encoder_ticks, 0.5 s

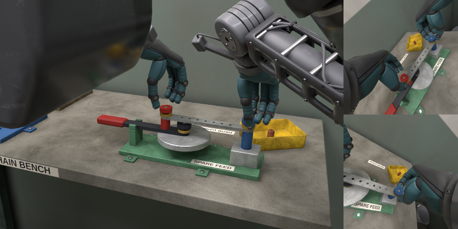R joints 16 43 -37 128 12 -91 62, 458 -206 110, 0 -1 -100, 97 -24 0, 19, tips 7 28 124, 21 64 125, 4 58 123, -13 58 122. L joints 70 30 -91 115 36 -70 66, 458 -26 126, -1 1 -100, -89 45 1, 40, tips 15 -19 124, 21 -74 125, 4 -74 126, -13 -75 122. Torso joints 463. Base. Camera -218 -278 383, 87 31 -38, 34 -94 1
2228,2536,1624,3505,2184,1013,2752,19,7,28,124,21,64,125,4,58,123,-13,58,122,2839,2385,1007,3352,2457,1256,2795,40,15,-19,124,21,-74,125,4,-74,126,-13,-75,122,463,0,0,2048

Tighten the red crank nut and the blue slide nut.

2230,2532,1624,3504,2186,1012,2752,41,15,19,124,21,74,125,4,74,125,-13,75,122,2839,2386,1007,3352,2457,1257,2795,40,15,-19,124,21,-75,126,4,-75,126,-13,-74,122,463,0,0,2048
